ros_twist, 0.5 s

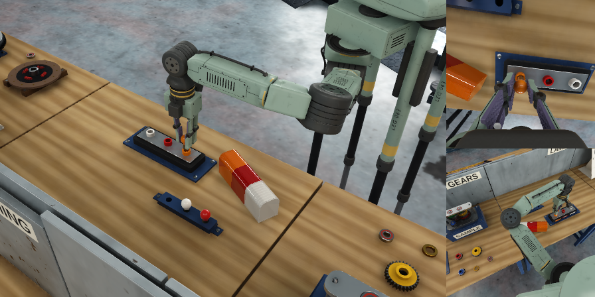R 682 -151 935, 0 0 -100, 39 -92 0, 24. Base. Camera 1209 672 1744, -47 -59 -66, -78 62 1

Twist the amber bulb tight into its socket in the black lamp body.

twist: {linear: {x: 0.001, y: 0.000, z: -0.030}, angular: {x: 0.00, y: 0.00, z: 0.00}}
gripper: {position: 0.022}
cmd_vel: {linear: {x: 0.000, y: 0.000}, angular: {z: 0.000}}
